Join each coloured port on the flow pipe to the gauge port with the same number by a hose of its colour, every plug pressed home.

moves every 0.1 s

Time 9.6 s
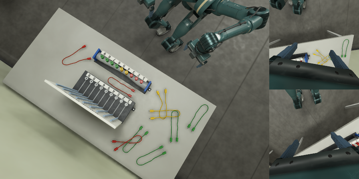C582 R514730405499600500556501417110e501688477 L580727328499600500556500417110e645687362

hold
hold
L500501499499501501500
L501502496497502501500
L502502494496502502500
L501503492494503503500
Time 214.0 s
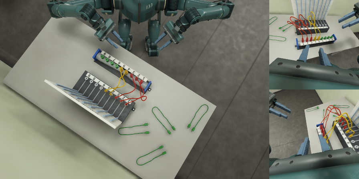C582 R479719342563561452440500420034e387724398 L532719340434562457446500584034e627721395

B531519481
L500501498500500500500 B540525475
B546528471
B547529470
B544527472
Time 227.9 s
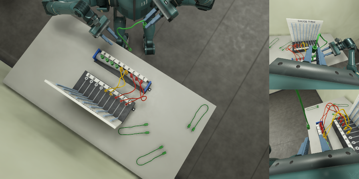C582 R472719347564562453441500419034e380724402 L510664341427547451444500583015e590697393

hold
hold
hold
hold
hold
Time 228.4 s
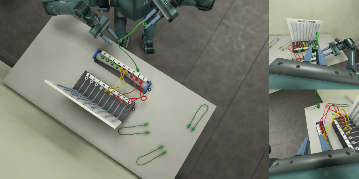C582 R472719347564562453441500419034e380724402 L510664341427547451444500583015e591697393

hold
hold
hold
hold
hold
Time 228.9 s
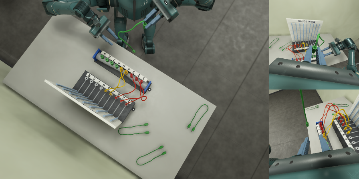C582 R472719347564562453441500419034e380724402 L510664341427547451444500583015e591697393

hold
hold
hold
hold
hold
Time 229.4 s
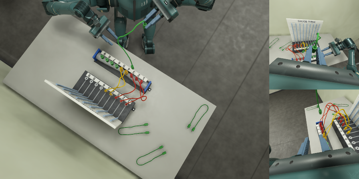C582 R472719347564562453441500419034e380724402 L510664341427547451444500583015e591697393

hold
hold
hold
hold
hold
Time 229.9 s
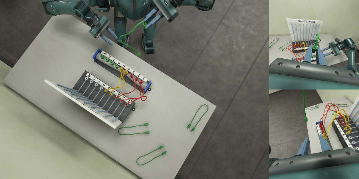C582 R472719347564562453441500419034e380724402 L510664341427547451444500583015e591697393

hold
hold
hold
hold
hold
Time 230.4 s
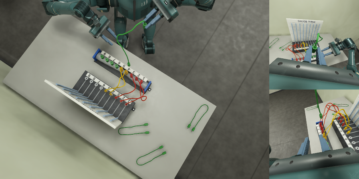C582 R472719347564562453441500419034e380724402 L510664341427547451444500583015e591697393

hold
hold
hold
hold
hold
